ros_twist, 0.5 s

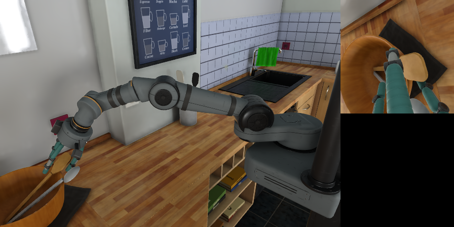R 676 584 173, 46 41 -79, 48 -86 -17, 79. Base. Camera -132 765 686, 65 -63 -42, -71 -71 -4

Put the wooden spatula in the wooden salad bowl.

twist: {linear: {x: -0.014, y: -0.008, z: 0.020}, angular: {x: 0.00, y: 0.00, z: 0.00}}
gripper: {position: 0.086}
cmd_vel: {linear: {x: 0.000, y: 0.000}, angular: {z: 0.000}}
